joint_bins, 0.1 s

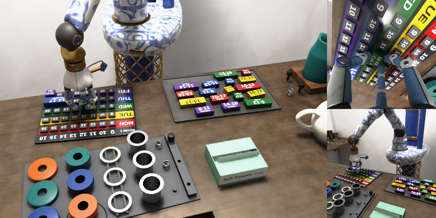R joints -12 47 -34 103 36 42 -52, 515 -112 41, -1 -2 -100, 98 18 -1, 27, tips 0 -35 147, 14 7 147, -12 6 147. Torso joints 495. Base. Camera 1272 171 706, -75 -2 -66, -4 100 1

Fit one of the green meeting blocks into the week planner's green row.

129 129 129 127 129 127 128 21 128 128 128 128 128 128 128 128 128 128 128 128 128
